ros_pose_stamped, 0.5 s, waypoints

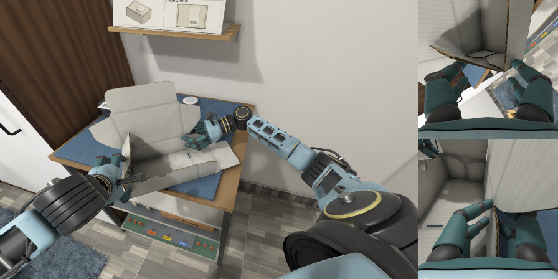R 556 -227 65, 33 90 -30, 94 -28 18, 0, tips 19 2 127, 19 15 129, -19 8 129, -19 -4 130. L 492 10 104, 70 -22 -69, -65 21 -73, 74, tips 18 47 131, 19 -43 132, -19 -46 131, -19 46 131. Base. Head -33 43. Camera 120 -45 506, 61 -40 -68, -54 -84 0
right_pose: {position: {x: 0.5557, y: -0.2272, z: 0.0649}, orientation: {x: -0.613, y: -0.522, z: -0.516, w: 0.293}}
right_gripper: {position: 0.0000}
right_thumb: {thumb_x: 0.0188, thumb_y: 0.0025, thumb_z: 0.1273}
right_index: {index_x: 0.0186, index_y: 0.0145, index_z: 0.1294}
right_middle: {middle_x: -0.0186, middle_y: 0.0082, middle_z: 0.1293}
right_ring: {ring_x: -0.0186, ring_y: -0.0042, ring_z: 0.1295}
left_pose: {position: {x: 0.4923, y: 0.0098, z: 0.1037}, orientation: {x: -0.541, y: 0.742, z: -0.318, w: 0.237}}
left_gripper: {position: 0.0737}
left_thumb: {thumb_x: 0.0184, thumb_y: 0.0466, thumb_z: 0.1310}
left_index: {index_x: 0.0186, index_y: -0.0433, index_z: 0.1315}
left_middle: {middle_x: -0.0186, middle_y: -0.0459, middle_z: 0.1312}
left_ring: {ring_x: -0.0186, ring_y: 0.0459, ring_z: 0.1310}
base: {forward: 0.0000, left: 0.0000, turn_left: 0.000}
head: {pan: -0.575, tilt: 0.752}

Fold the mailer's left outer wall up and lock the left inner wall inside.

right_pose: {position: {x: 0.5552, y: -0.2266, z: 0.0587}, orientation: {x: -0.617, y: -0.526, z: -0.507, w: 0.292}}
right_thumb: {thumb_x: 0.0178, thumb_y: 0.0215, thumb_z: 0.1143}
right_index: {index_x: 0.0186, index_y: -0.0255, index_z: 0.1018}
right_middle: {middle_x: -0.0186, middle_y: -0.0270, middle_z: 0.1012}
right_ring: {ring_x: -0.0186, ring_y: 0.0318, ring_z: 0.0975}
left_pose: {position: {x: 0.4961, y: 0.0077, z: 0.1026}, orientation: {x: -0.533, y: 0.748, z: -0.320, w: 0.234}}
left_gripper: {position: 0.0727}
left_thumb: {thumb_x: 0.0184, thumb_y: 0.0447, thumb_z: 0.1310}
left_index: {index_x: 0.0186, index_y: -0.0424, index_z: 0.1262}
left_middle: {middle_x: -0.0186, middle_y: -0.0429, middle_z: 0.1287}
left_ring: {ring_x: -0.0186, ring_y: 0.0429, ring_z: 0.1280}
base: {forward: 0.0000, left: -0.0001, turn_left: 0.000}
